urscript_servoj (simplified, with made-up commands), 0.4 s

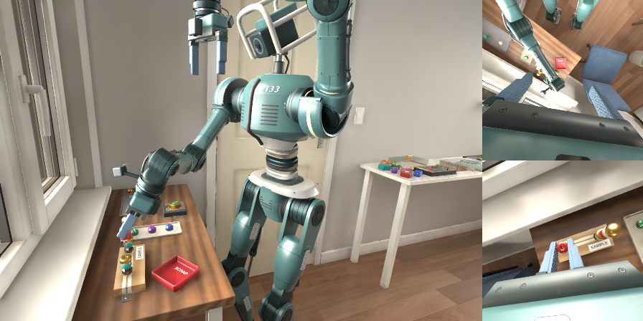R joints 44 -8 -45 69 -3 -96 -110, 573 -9 924, 45 -23 -86, -48 -88 -1, 19. L joints 143 18 -101 89 139 -99 70, 351 37 1335, 0 0 -100, 0 100 0, 110. Torso joints 472. Base. Camera 751 637 1287, -64 -72 -26, -75 65 4
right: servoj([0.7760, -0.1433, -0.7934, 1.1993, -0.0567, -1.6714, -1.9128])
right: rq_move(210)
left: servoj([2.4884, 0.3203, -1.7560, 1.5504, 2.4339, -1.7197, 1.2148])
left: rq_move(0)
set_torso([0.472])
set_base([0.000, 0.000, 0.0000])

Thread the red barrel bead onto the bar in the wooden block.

right: servoj([0.7691, -0.1427, -0.7979, 1.1873, -0.0591, -1.6535, -1.9070])
right: rq_move(255)
